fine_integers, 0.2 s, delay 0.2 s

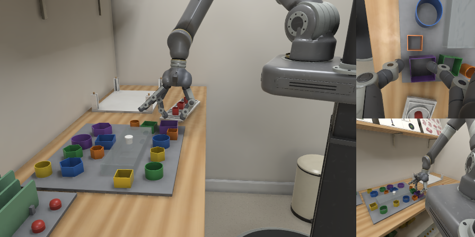R 498 53 93, -1 22 -98, 94 33 7, 44, tips 0 -35 176, 30 123 159, 0 33 178, -30 123 159. Camera -11 1010 472, 43 -83 -35, -89 -46 -1
49844,5259,9327,-17301,-24486,-2657,4430,0,-3484,17611,3034,12282,15874,0,3277,17841,-3034,12279,15876

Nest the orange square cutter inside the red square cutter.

48157,9614,8226,-17037,-24986,-2333,4446,0,-3495,17605,3034,12527,15664,0,3287,17835,-3034,12524,15667
